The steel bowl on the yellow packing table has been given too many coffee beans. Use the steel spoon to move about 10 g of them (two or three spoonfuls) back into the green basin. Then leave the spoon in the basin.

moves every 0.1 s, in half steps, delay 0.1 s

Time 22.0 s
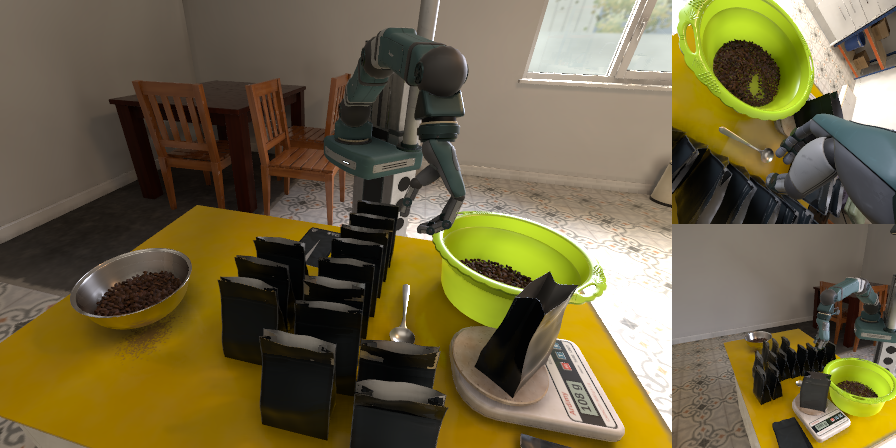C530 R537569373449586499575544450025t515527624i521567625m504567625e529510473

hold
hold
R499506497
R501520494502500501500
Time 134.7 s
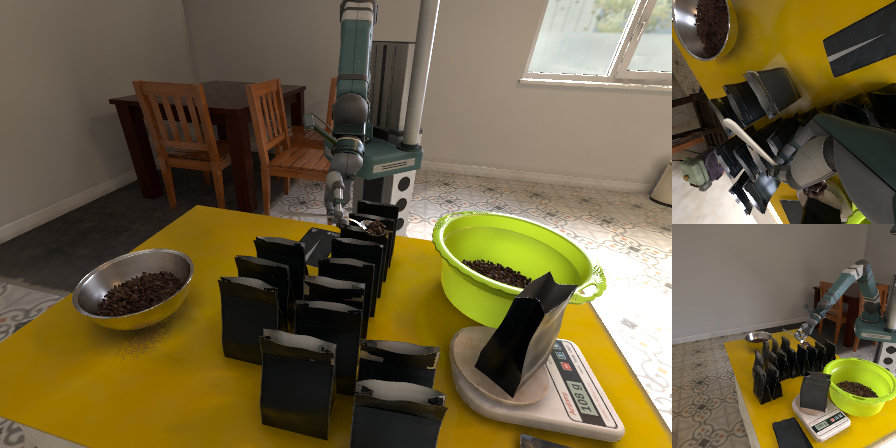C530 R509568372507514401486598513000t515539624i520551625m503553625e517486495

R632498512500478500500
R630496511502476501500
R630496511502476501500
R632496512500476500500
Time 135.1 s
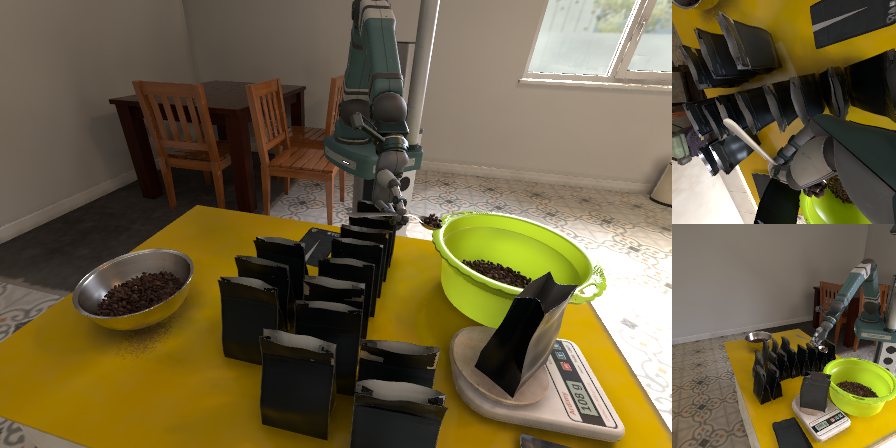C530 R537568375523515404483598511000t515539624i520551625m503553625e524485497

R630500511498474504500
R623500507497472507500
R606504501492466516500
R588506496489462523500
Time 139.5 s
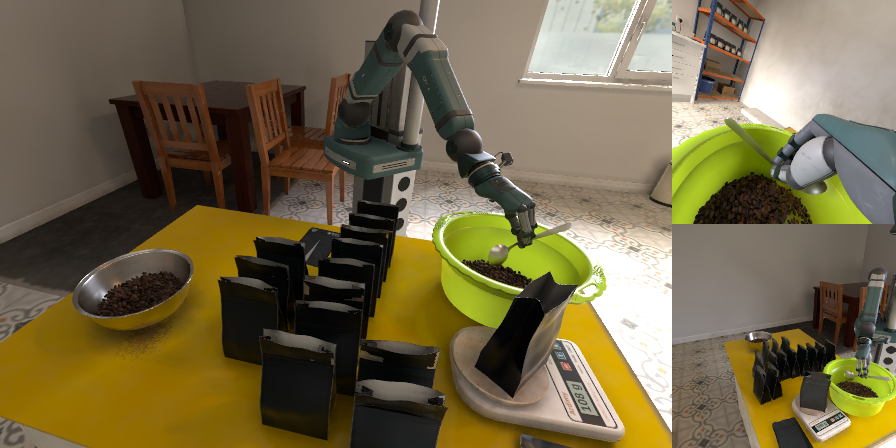C530 R595587385533593482509478403000t514539624i520551625m503553625e543496488

R465504499530498521500
R472514498530496521500
R482526496527492522500
R492538494526488524500
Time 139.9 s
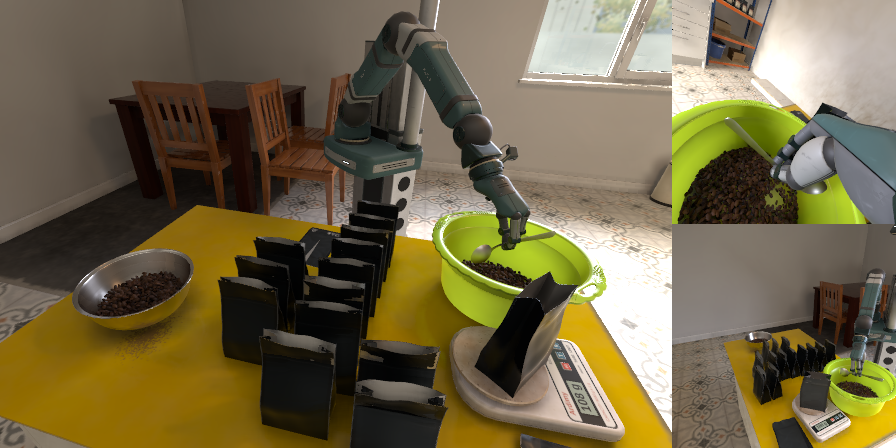C530 R590590385520598501514498401000t514539624i520551625m503553625e543499485

R499544493525484523500
R503548493524482520500
R505550494524482520500
R503546495523484517500
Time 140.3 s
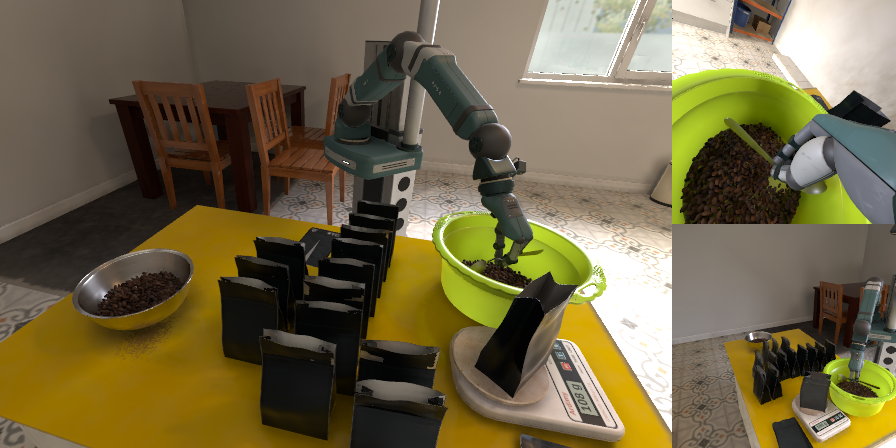C530 R590602384501597522526522406000t514539624i520551625m503553625e547511477

R503540495520486514500
R502532496514490509500
R503528499508494506500
R500526500507498503500
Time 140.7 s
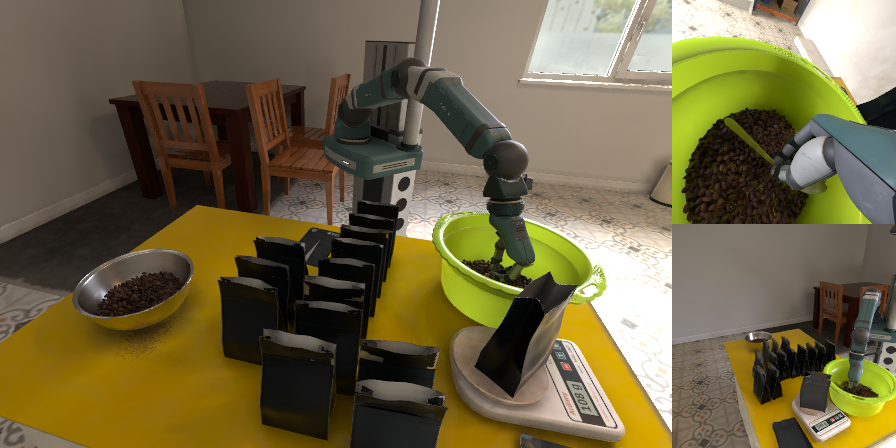C530 R590609384492595531530532410000t514539624i520551625m503553625e549523471

R500526500505500503500
R501524498504500502500
R500518500504500502500
R500508500
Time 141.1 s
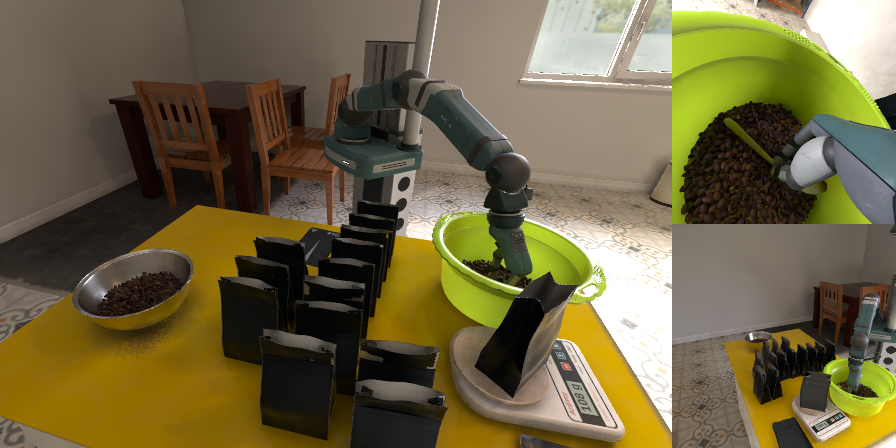C530 R590613384491593535530536411000t514539624i520551625m503553625e550529469

hold
Rt502513495m501495498
R500500500
hold
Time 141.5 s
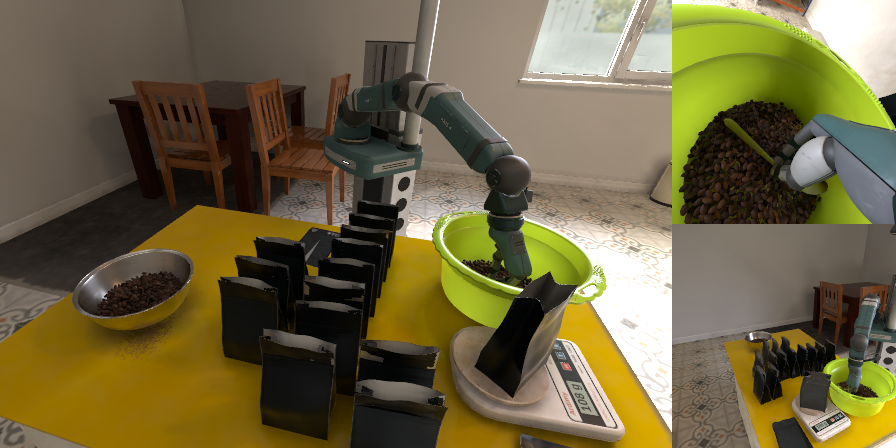C530 R590613384491593535530536411000t515539624i520551625m504553625e550530469

Rt501509497i500495498m500499499
Rt501498500i501508501m500507500
Rt500489500i501515501m500510500
Rt500487501i501514500
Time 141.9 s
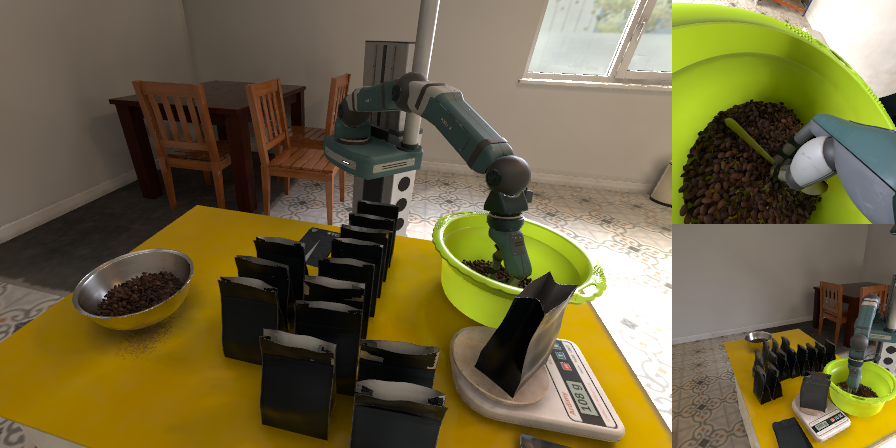C530 R590613384491593535530536411007t515537624i521558626m504559625e550530469

Ri501510500m500509501
Rm500506500
Ri500502500
hold
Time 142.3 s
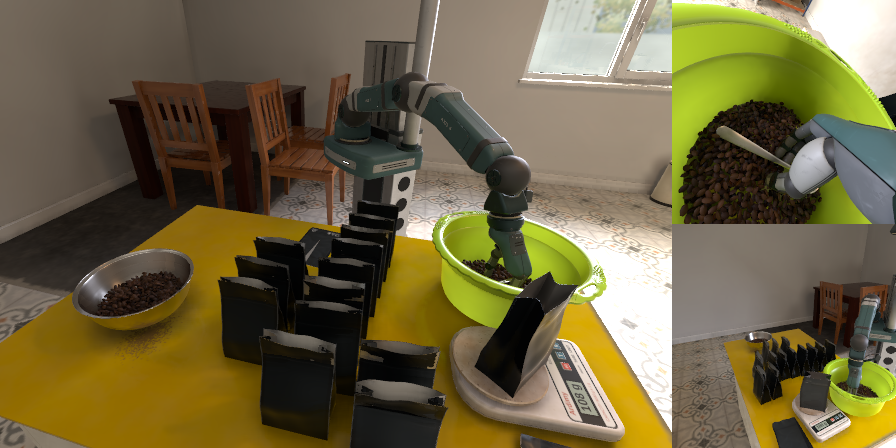C530 R590613384491593535530536411026t515526625i521567626m504567625e550530469

hold
Rt500497500i500503500m500503500
R501492498t500486500i500514500m500514500
R502482496t500497500i500505500m500505501
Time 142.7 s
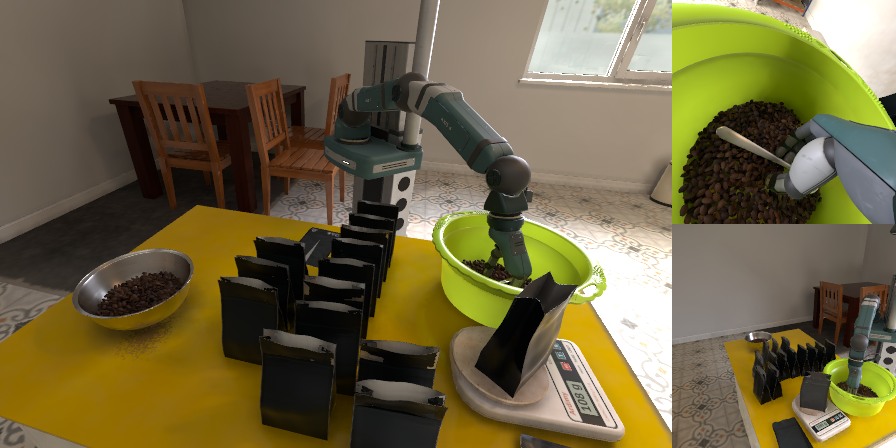C530 R590613384491593535530536411035t515522625i521572626m504572625e550530469

R500464496t500489500i500510500m500510500
R500448496498500499500t500481500i500518500m500518500
R501426498496500498500t500473500i500526500m500525501
R500408500496500498500t501479499i500520499m500523500
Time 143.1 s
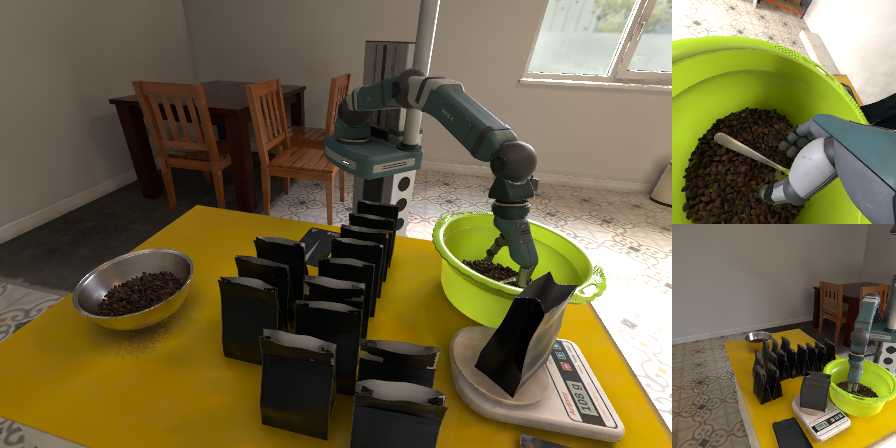C530 R591599383492594533530534411086t515497625i521599626m504597627e549525471

R499400502496500498500t500486498i500510498
R498400504495500497500i500505498
R497398512491500496500
R492400521487500494500
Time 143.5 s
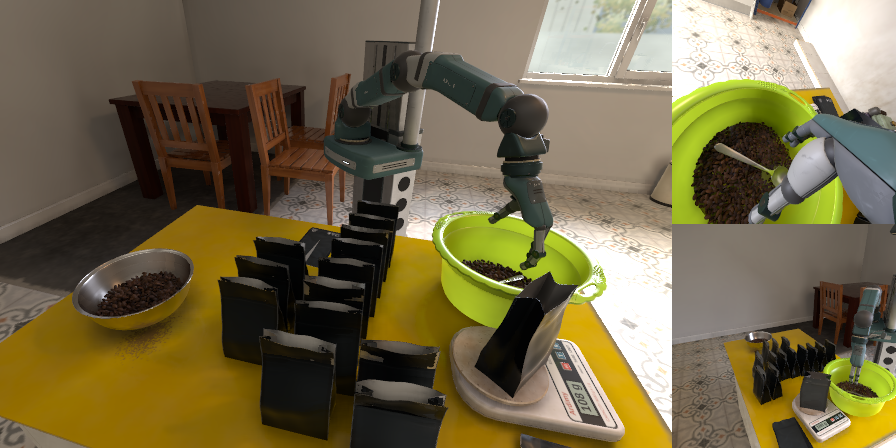C530 R590578384494596527530528409096t515488623i521602625m504606626e547514476

R488408534479500492500i500504499
R483420550474500490500
R480430561470498488500
R479442563470498488500
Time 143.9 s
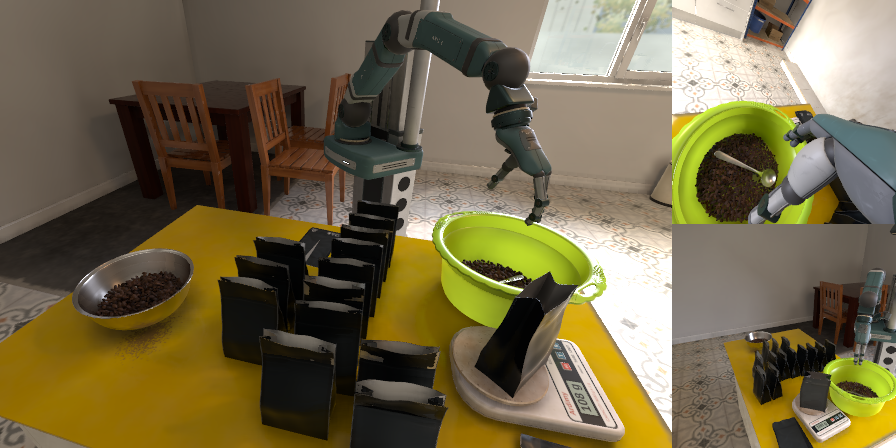C530 R587562394502600507533506406096t515488623i521606624m504606626e540491493

R482458551476500491500
R486472538484500492500
R492486521493500497500
R498496508498500499500
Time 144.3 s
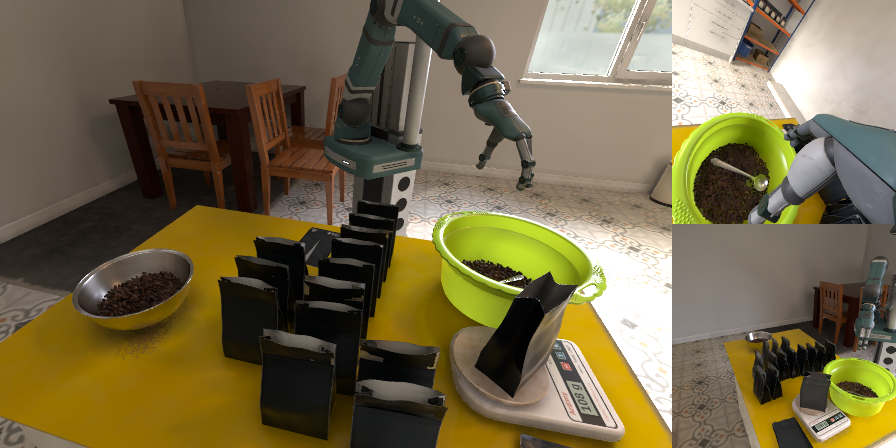C530 R584556400507600497533495406096t515488623i521606624m504606626e535481506

hold
hold
hold
hold
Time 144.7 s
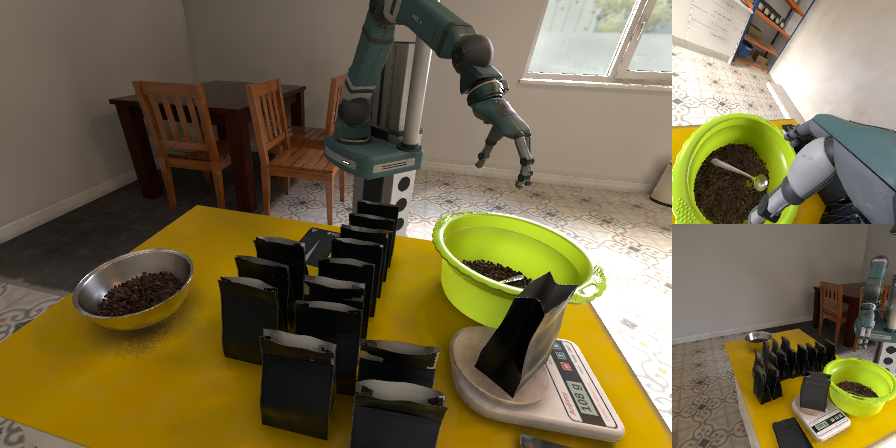C530 R585556400507600497533495406096t515488623i521606624m504606626e535481506

hold
hold
hold
hold
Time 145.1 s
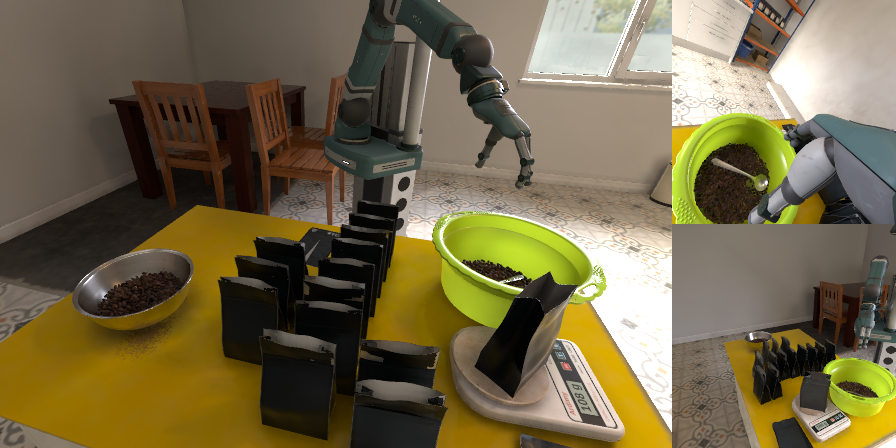C530 R585556400507600497533495406096t515488623i521606624m504606626e535481506

done
